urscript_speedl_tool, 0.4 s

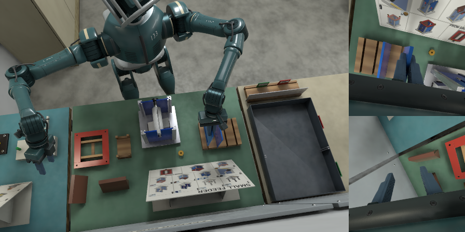R -497 925 147, -10 85 -51, 11 52 85, 52. L 157 989 299, 4 93 -37, -99 -1 -13, 6. Base. Camera 1209, 0 93 36, 100 0 0

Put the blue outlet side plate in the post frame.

speedl(in_tool([0.000, 0.000, 0.000, 0.00, 0.00, 0.00]), a=5) # right
rq_move(134) # right
speedl(in_tool([0.051, 0.149, -0.225, 0.00, 0.00, 0.00]), a=5) # left
rq_move(255) # left
set_base([0.000, 0.000, 0.000])
